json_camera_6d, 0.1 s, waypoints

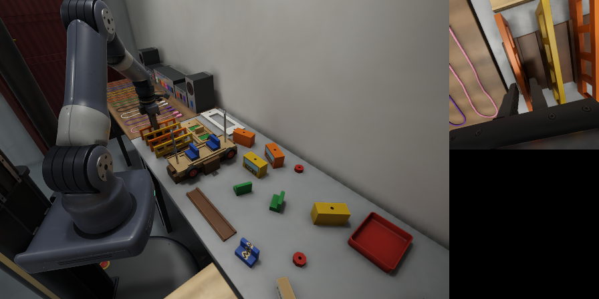R -327 -109 1023, 2 79 61, 60 48 -64, 22. Base. Camera 594, -2 -79 -62
{"arm": {"position": [-0.327, -0.109, 1.023], "rotation": [0.802, -0.380, 0.462, 0.597, 0.478, -0.644], "gripper": 0.022}, "base": [0.000, 0.000, 0.000]}

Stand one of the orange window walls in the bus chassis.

{"arm": {"position": [-0.327, -0.111, 1.022], "rotation": [0.805, -0.377, 0.457, 0.592, 0.483, -0.645], "gripper": 0.022}, "base": [0.000, 0.000, -0.001]}
